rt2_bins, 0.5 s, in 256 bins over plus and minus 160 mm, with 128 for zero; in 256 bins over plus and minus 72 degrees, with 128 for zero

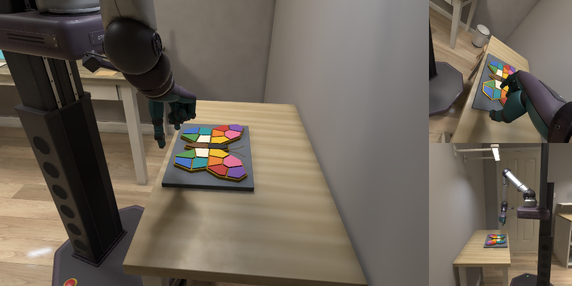R 338 -78 145, 0 0 -100, -8 100 0, 40, tips 15 9 124, 15 84 125, 6 43 74, -10 40 66, -22 39 59. Base. Camera 614 -515 444, -31 78 -54, 93 38 2

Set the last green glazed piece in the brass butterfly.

0 135 92 139 128 128 128 149 128 128 128 128 128 128 128 128 128 128 128 128 128 128 128 128 128 128
